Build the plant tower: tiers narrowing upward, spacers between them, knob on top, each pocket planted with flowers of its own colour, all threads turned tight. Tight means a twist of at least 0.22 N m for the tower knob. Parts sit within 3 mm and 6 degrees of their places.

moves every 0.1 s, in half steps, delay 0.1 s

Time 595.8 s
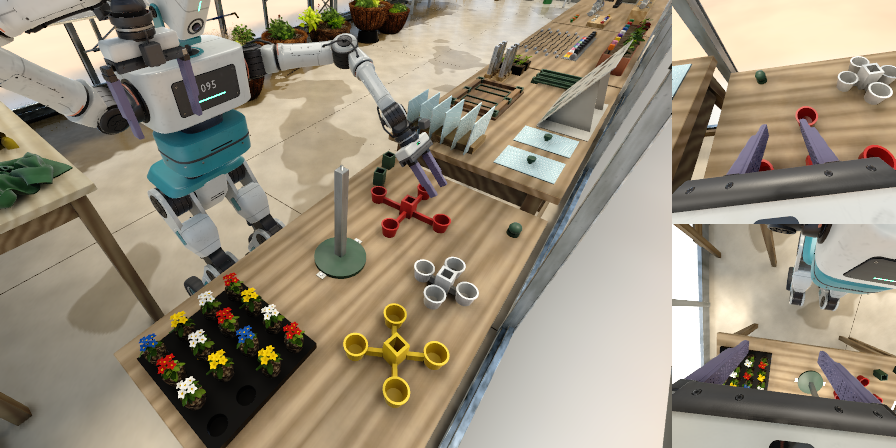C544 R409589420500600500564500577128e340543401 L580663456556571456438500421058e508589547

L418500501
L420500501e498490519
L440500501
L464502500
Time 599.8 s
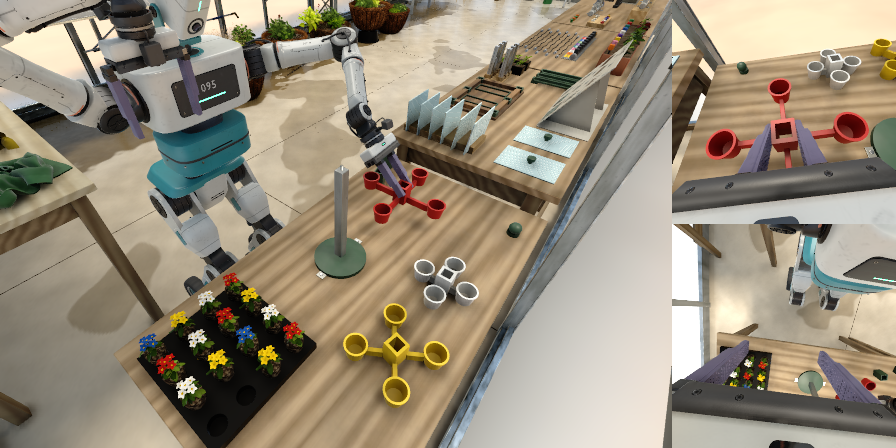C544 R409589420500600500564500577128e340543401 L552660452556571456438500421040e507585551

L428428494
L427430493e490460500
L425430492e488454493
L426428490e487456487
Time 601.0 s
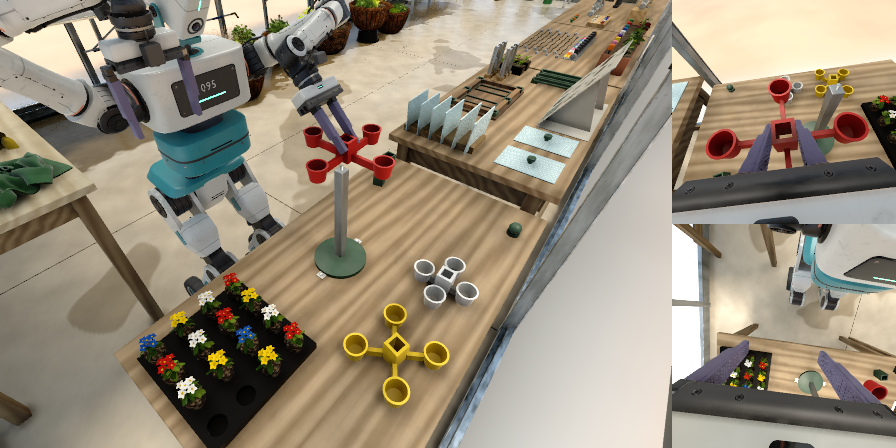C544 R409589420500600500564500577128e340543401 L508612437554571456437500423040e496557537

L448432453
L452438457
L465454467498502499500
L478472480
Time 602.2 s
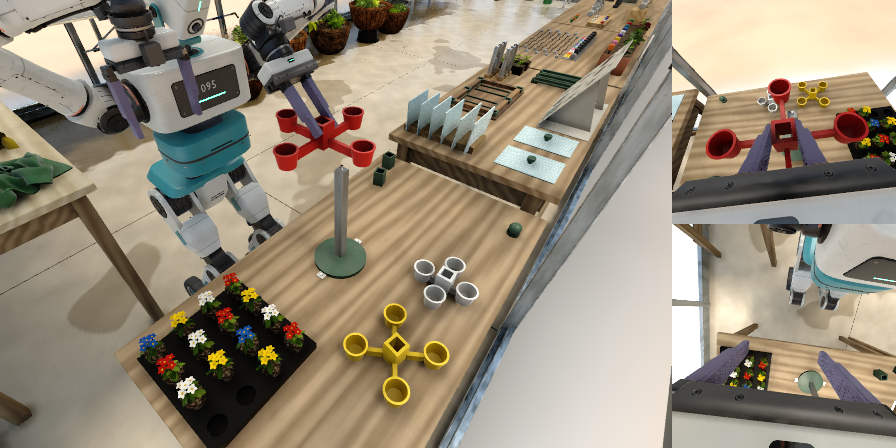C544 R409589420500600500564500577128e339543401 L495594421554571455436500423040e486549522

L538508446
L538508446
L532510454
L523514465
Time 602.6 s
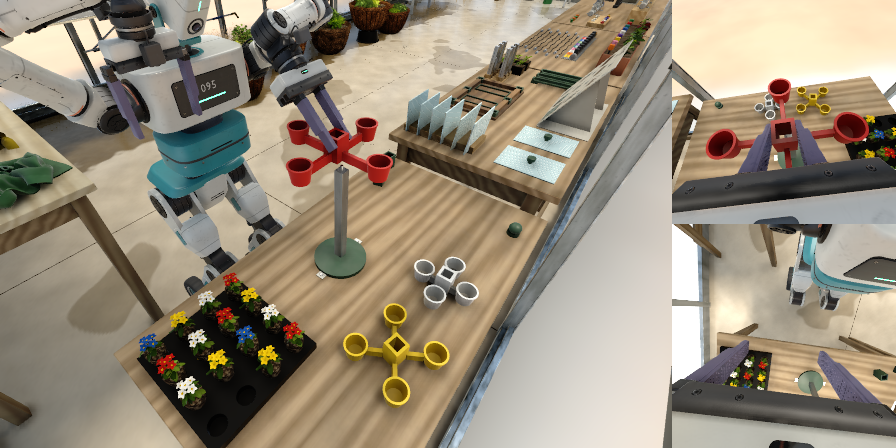C544 R409589419500600500564500577128e339543401 L503596409554571455436500423040e485553513

L512518482
L505522494498500499500
L501524498
L500522500
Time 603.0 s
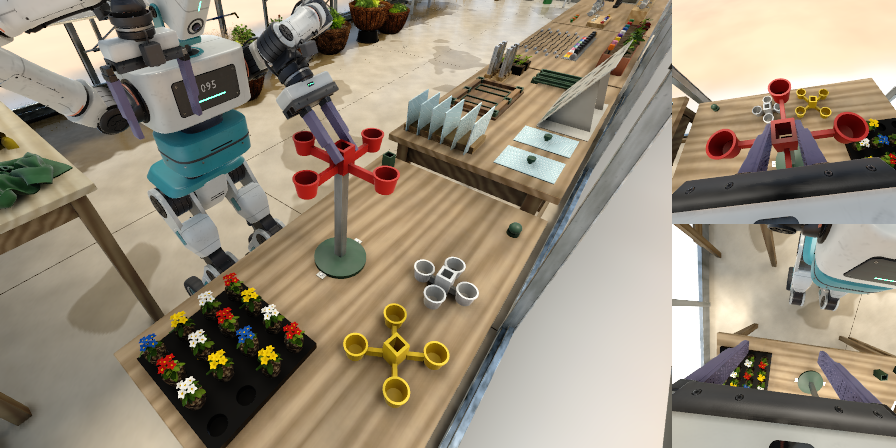C544 R409589420500600500564500577128e339543401 L506601405554571455436500423040e485556509

L500516500
L500510500
hold
hold
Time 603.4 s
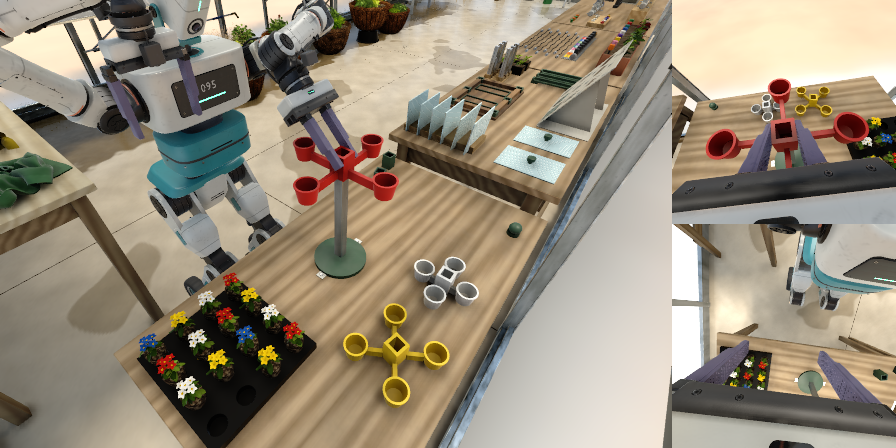C544 R409589420500600500564500577128e339543401 L506604405554571455436500423040e486558509

hold
L500512500
L500530500
L500556500e507512498
L502574501
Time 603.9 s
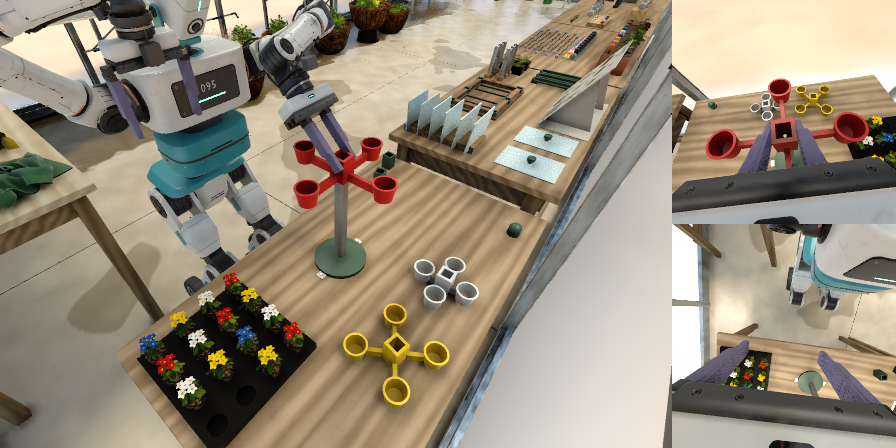C544 R409589420500600500564500577128e339543401 L506607405554571455436500423040e486559509

L500586500
L500592500
L500594500
L500592500
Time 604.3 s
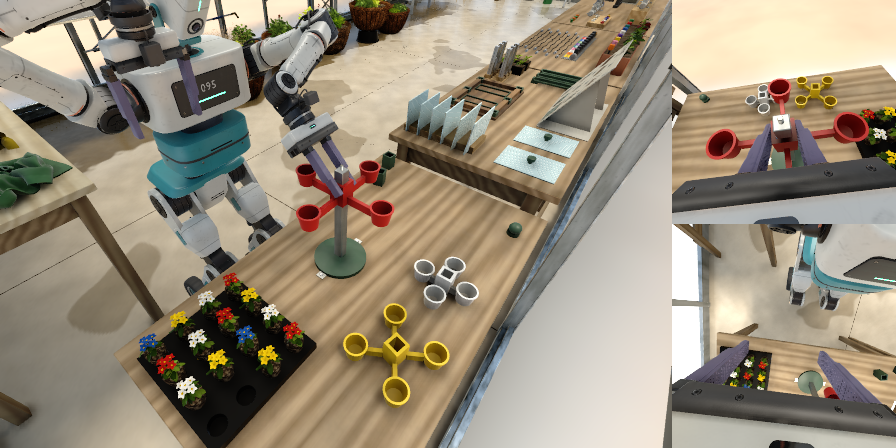C544 R409589420500600500564500577128e339543401 L506626405555570455436500423040e489565507

L500592500
L500592500e504540482
L500592500e501540480
L500590500e501546480
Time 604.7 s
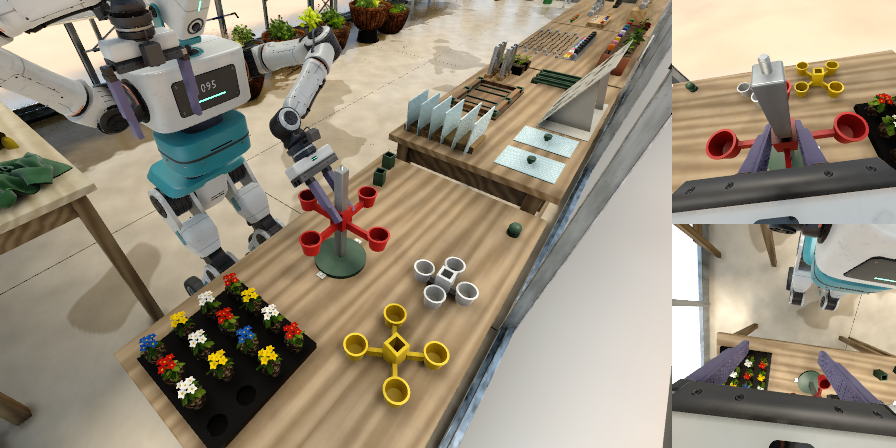C544 R409589420500600500564500577128e339543401 L506647405554571455436500423040e491575504

L500586500e501548483
L500578500e500548484
L500560500e499536489
L499542502
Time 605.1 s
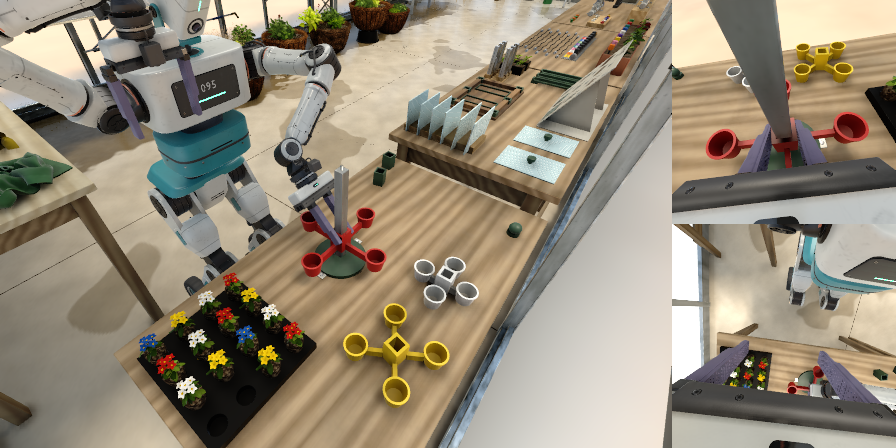C544 R409589420500600500564500577128e339543401 L506666405554571455436500423040e491585500

L500522503
L500512500500500500518
hold
hold
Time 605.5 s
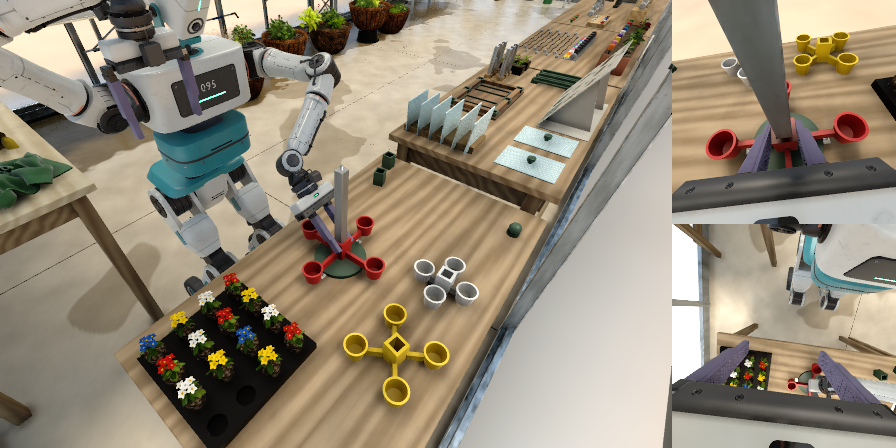C544 R409589420500600500564500577128e339543401 L506672405554570454436500423040e491589499

hold
hold
hold
L491494508
L482484516
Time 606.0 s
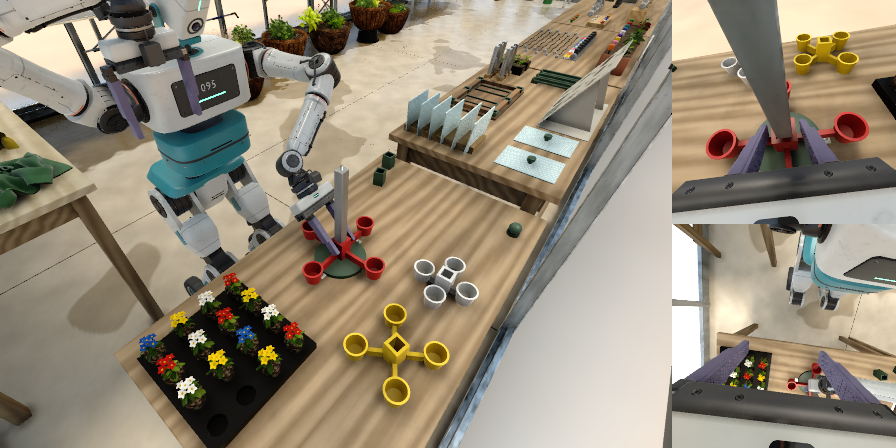C544 R409589420500600500564500577128e339543401 L506673405554571455436500423058e491589498

L469472529
L461464540500502500500
L473466553503510502500e521454545
L494472566506520505500
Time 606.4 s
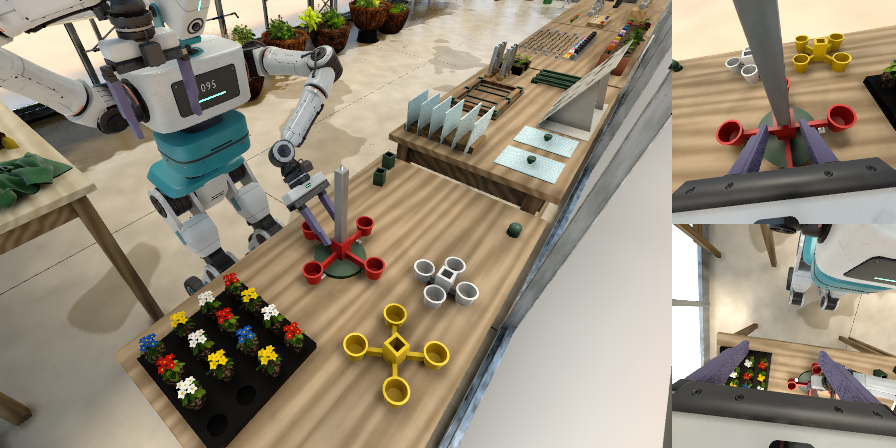C544 R409589420500600500564500577128e339543401 L499667411554570454435500424058e492584502

L512478581509530507500
L525482594513536510500
L529482599513540510500
L527482601513540510500e525488649
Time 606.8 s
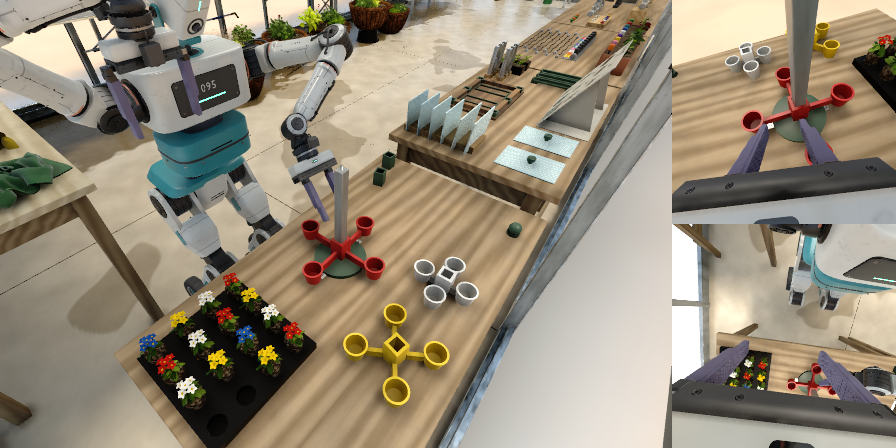C544 R409589420500600500564500577128e339543401 L501661429540576449421501439058e501575524

L527480601514540508500e513508648
L529480602515540507500e499512640
L529480602515540504500e487514623
L529480602515540504500e483530609
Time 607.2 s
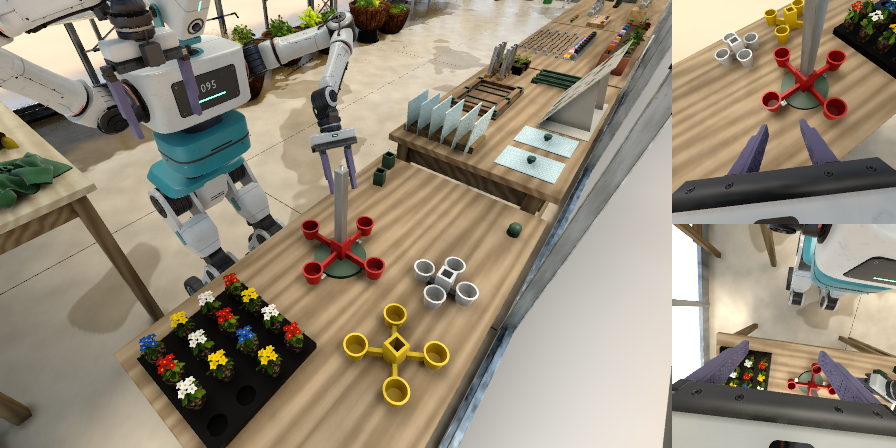C544 R409589420500600500564500577128e339543401 L507657451519583447406500466058e504575557

L531482603515540504500e479538598
L531482606516542502500
L531480606517542501500
L531480606517540501500
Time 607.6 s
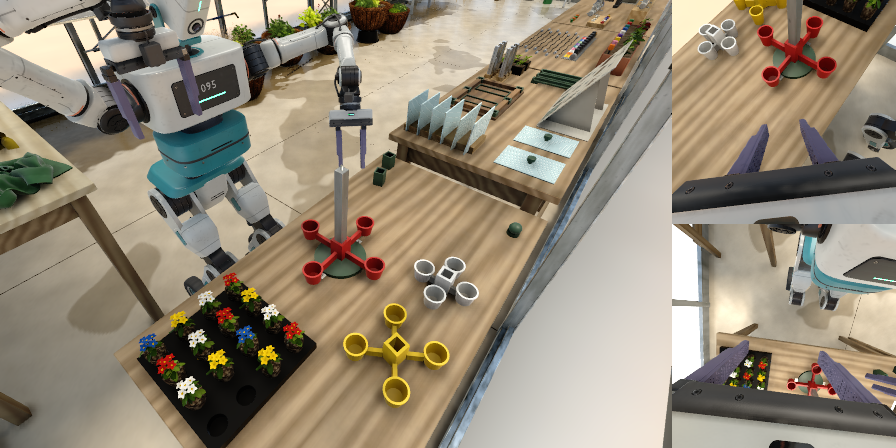C544 R409589420500600500564500577128e339543401 L513652474502588453400501497058e499582580

L532480602516540500500
L530482595514538498500
L523488574512528497500
L516492548510516497500
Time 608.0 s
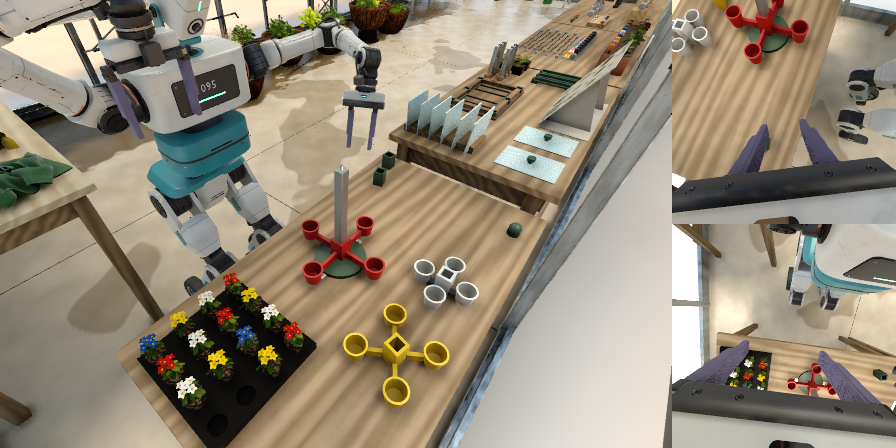C544 R409589420500600500564500577128e339543401 L520648496490592463404500527058e495587589

L508496522506508499500
hold
hold
hold
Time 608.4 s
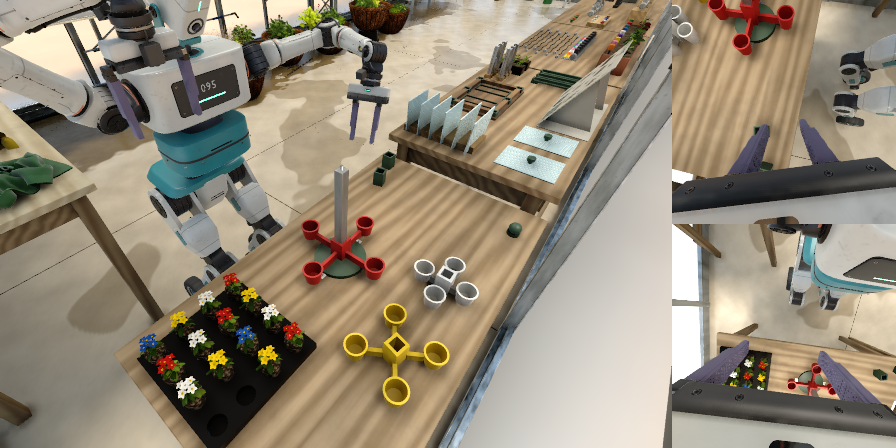C544 R409589420500600500564500577128e339543401 L522647503488594468406500534058e494587591

R500496500 L502496501e499490502
R500484500e500482500 L500484500e500476500
R500468500e500468500 L500466500e500464500
R500454500e502458501 L499456502e500458500
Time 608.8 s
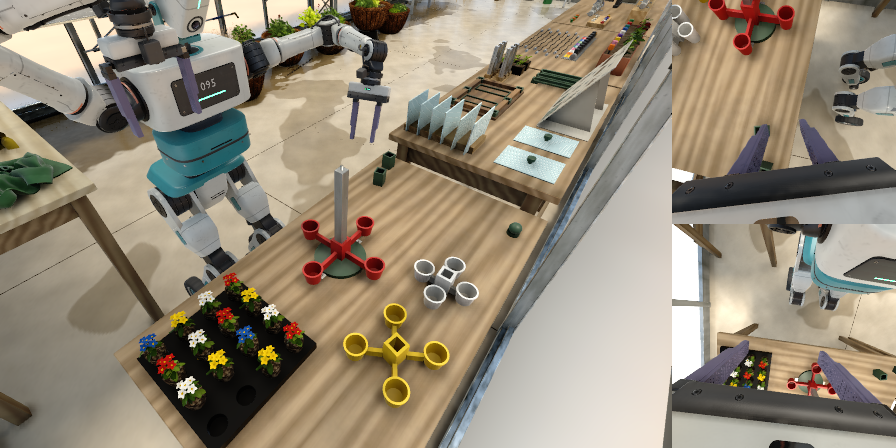C544 R409587420500600500564500577128e339541401 L522645503488594468406500534058e494585590

R500448500e502456501 L500448500e500456500
R500452500e502458501 L500450500e500458500
R500458500e500460500 L500458500e500460500
R500466500e498462499 L500468500e500460500
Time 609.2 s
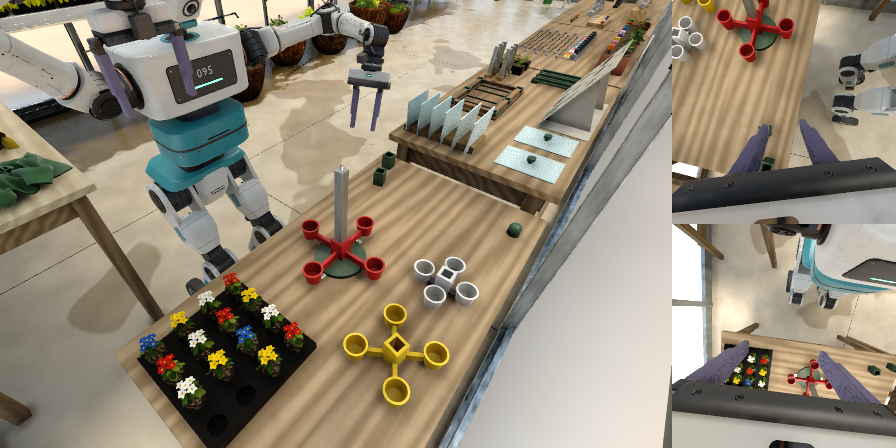C544 R409576419500600500564500577128e340532401 L522634503488594468406500534058e494575590

R500480500e497470498 L500482500e500468500
hold
hold
hold
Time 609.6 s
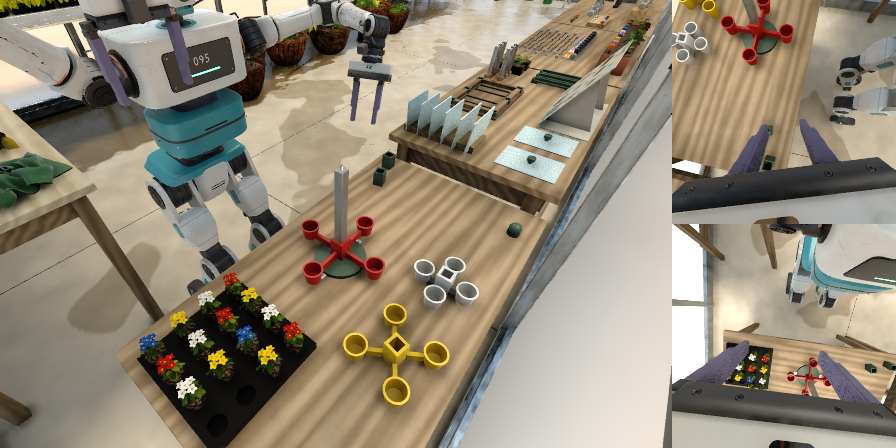C544 R409571420500600500564500577128e339526401 L522630503488594468406500534058e494569590

hold
hold
B503500500
B512500500
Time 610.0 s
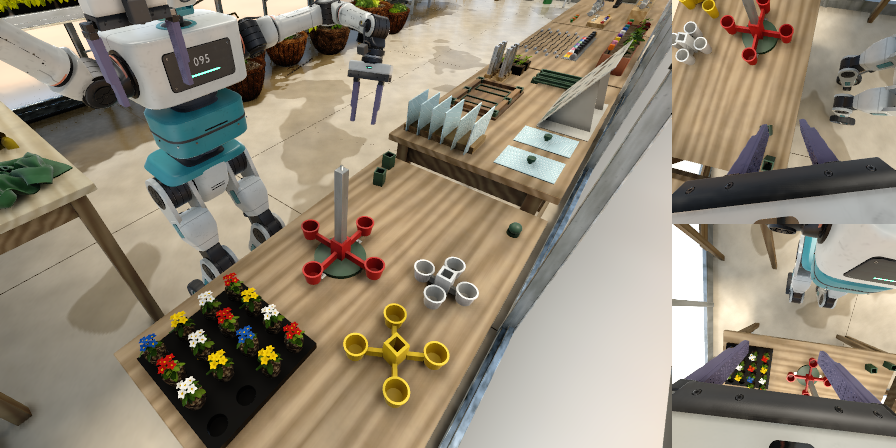C544 R409571419500600500564500577128e339526401 L522630503488594468406500534058e494569590

B525500500
B538500500
B548500500
B555500500
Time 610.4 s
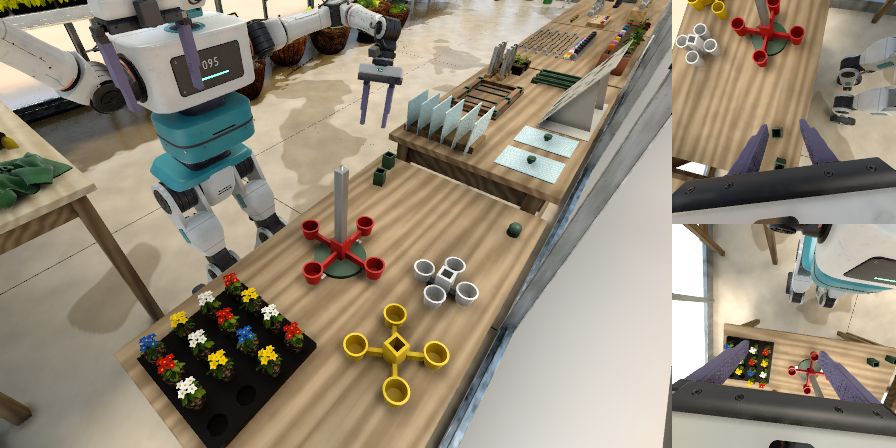C544 R419571411500600500564500577128e347526394 L532630495489594468406500534058e502569584

B560500500
B561500500
B559500500
B553500500
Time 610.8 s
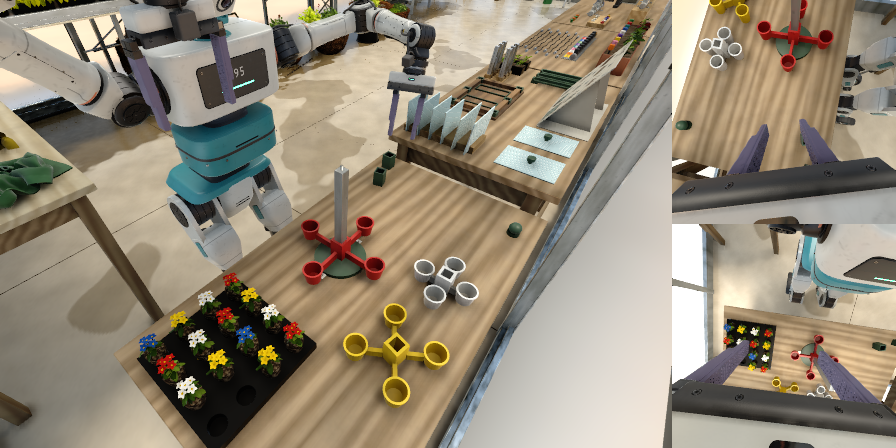C544 R439571394500600500564500577128e367526378 L552630477488594468406500534058e522569567

B546500500
B536500500
B524500500
B511500500
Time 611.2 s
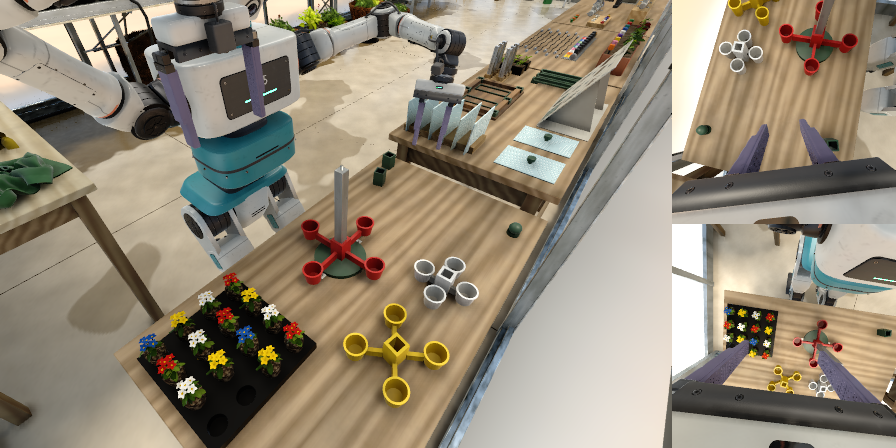C544 R454572382500600500564500577128e383526364 L567630465488594468406500534058e538569554

hold
hold
hold
hold
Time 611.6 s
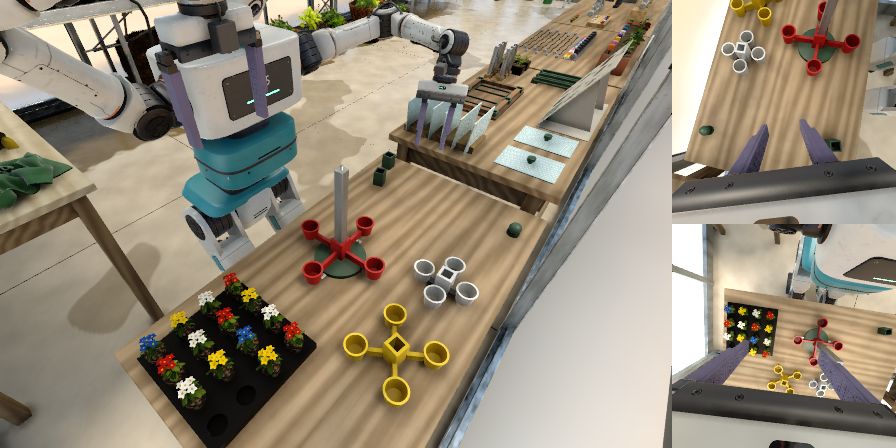C544 R455571381500600500564500577128e385526362 L568630464488594468406500534058e540569552

hold
hold
R502512494500504500460
R507530485502508501460
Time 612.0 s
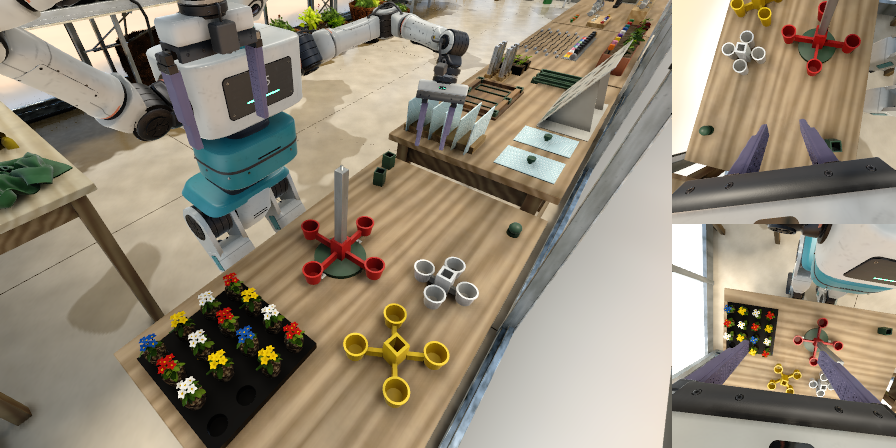C544 R455572381500600500564500576128e385526362 L568630464488594468406500534058e540569552

R512554472503514502460
R517574462505518504500e509522479
R521584458506522505500e512522479
R522588456505524504460e515530471
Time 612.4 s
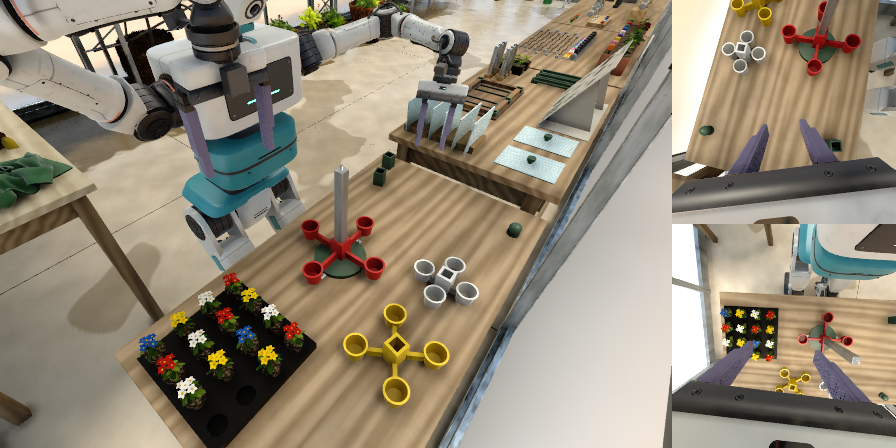C544 R458585374497600503573500568100e387530358 L568630464488594468406500534058e540569552

R520590455505524504464e520546462
R520590455505524504500
R520590455505524504500
R520590455506524502500
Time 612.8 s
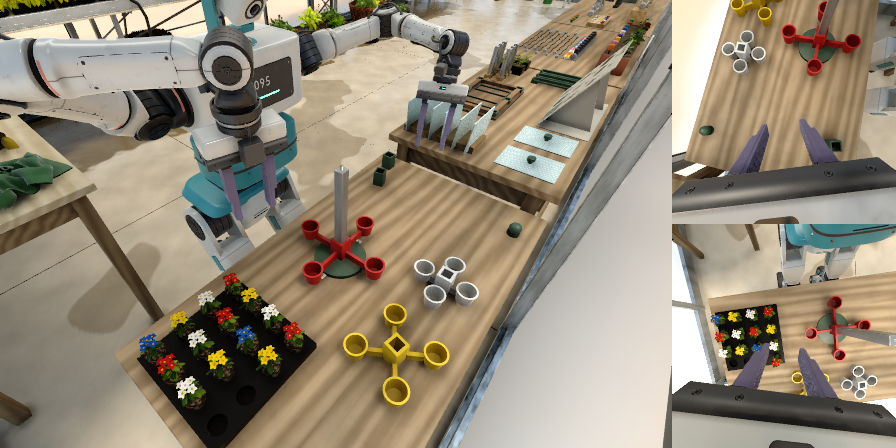C544 R463605364494599509585500553054e391538351 L568630464488594468406500534058e540569552

R523590455506524502500e521550471
R523590455506522502500
R523588455506522502500e523550477
R522588456504524501500e522554479
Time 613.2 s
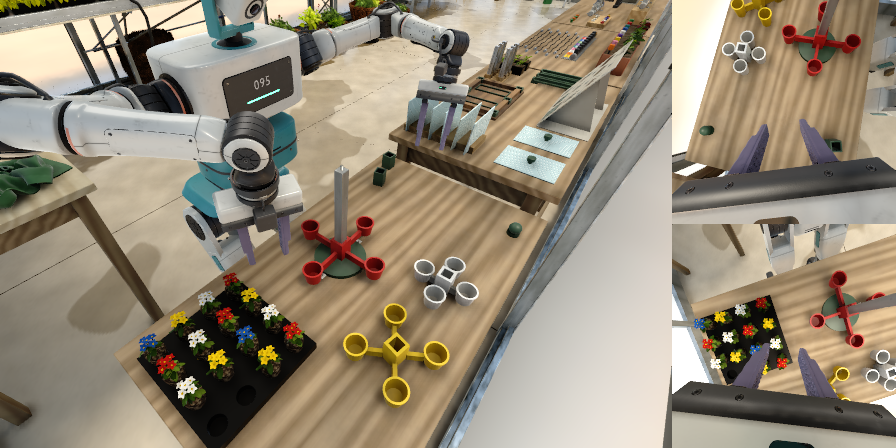C544 R468626354494599515593500537054e396548345 L568630464488594468406500534058e540569552

R522590456504524501500e524548483
R522590456507524501500e528542487
R523586457507524501500
R521578461504520501500
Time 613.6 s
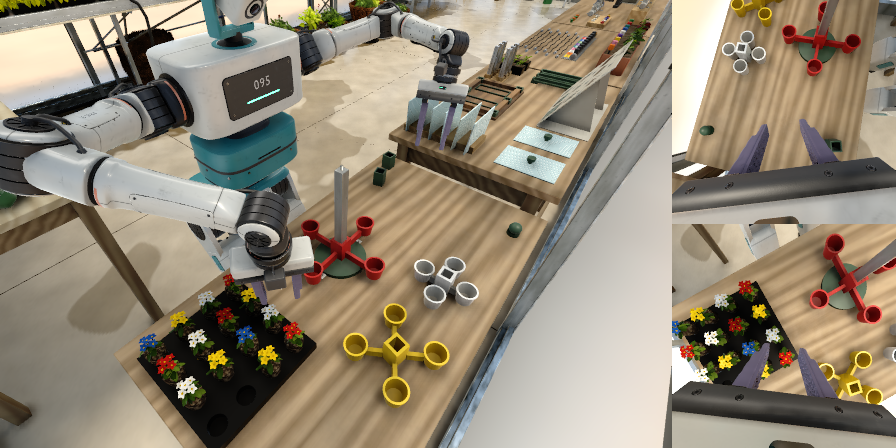C544 R472646344495598522598500519054e403559341 L568630464488594468406500534058e540569552

R515558471503514500500
R511534483501510498500
R505514491
hold
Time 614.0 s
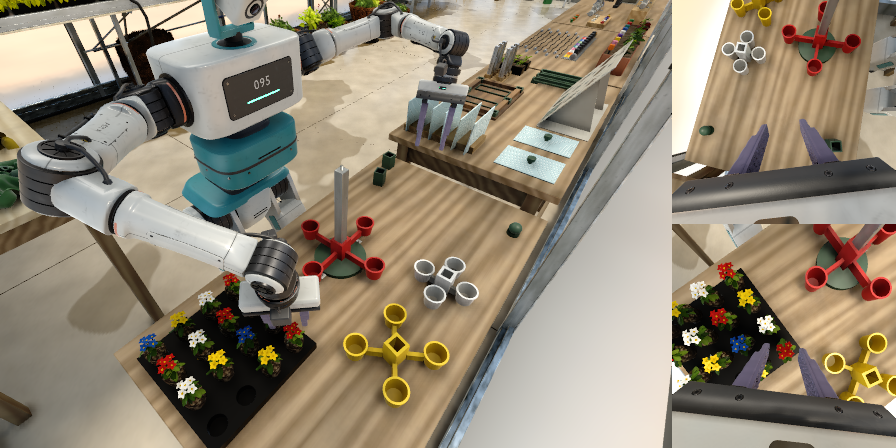C544 R475657339497597525600500509054e408567340 L568630464488594468406500534058e540569552

R500500500
hold
hold
hold
R502508501
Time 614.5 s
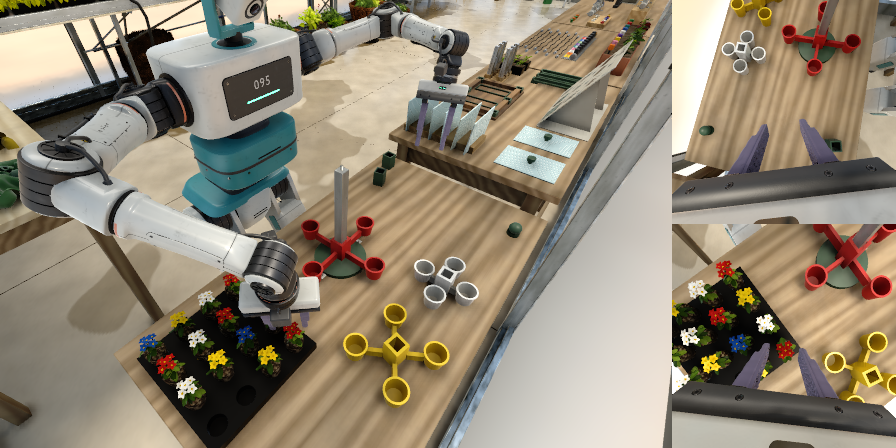C544 R475657339498597524600500509054e408567340 L568630464488594468406500534058e540569552

R503522502
R502540504
R502552504
R502558501e507536498
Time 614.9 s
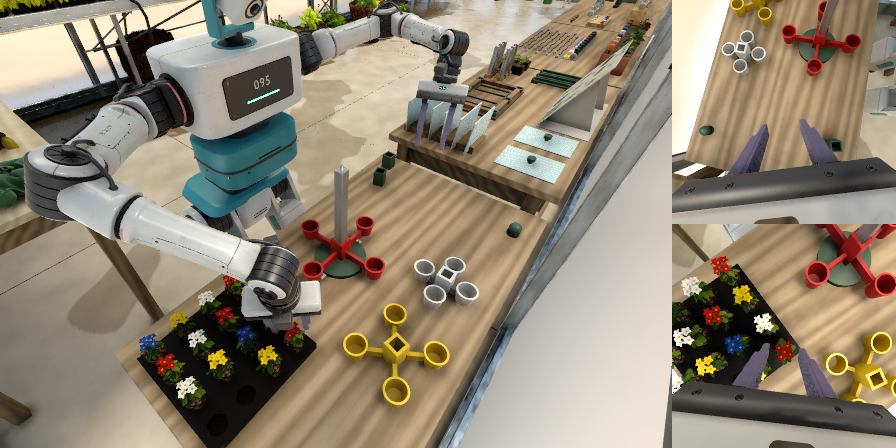C544 R476662339498597524600500509054e410569340 L568630464488594468406500534058e540569552

R500558500
R500544500
R501526498
R500512500
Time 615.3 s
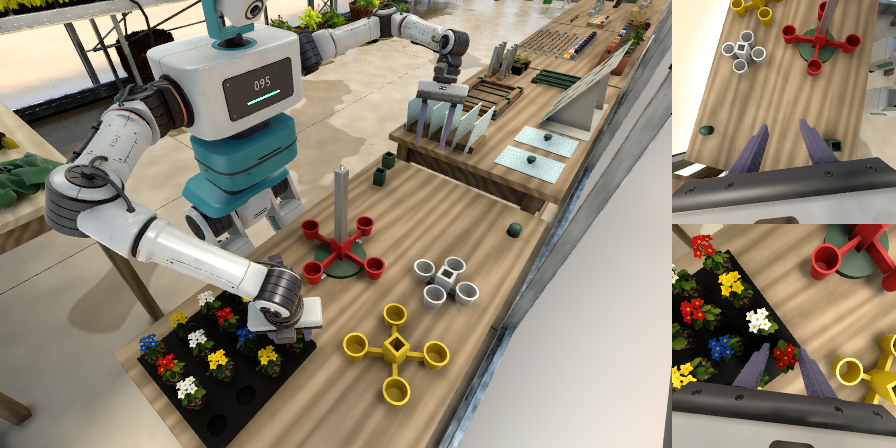C544 R476674339497597524600500509054e412576340 L568630464488594468406500534058e540569552

hold
hold
R500500500500500500497
R500500500500500500496
hold
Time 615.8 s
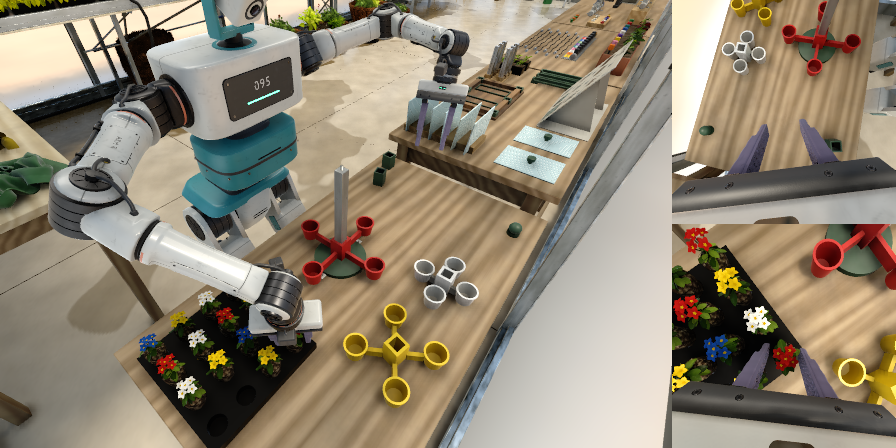C544 R476675339498597524600500509054e412577340 L568630464488594468406500534058e540569552

R500500500500500500497
hold
R500500500500500500497
hold
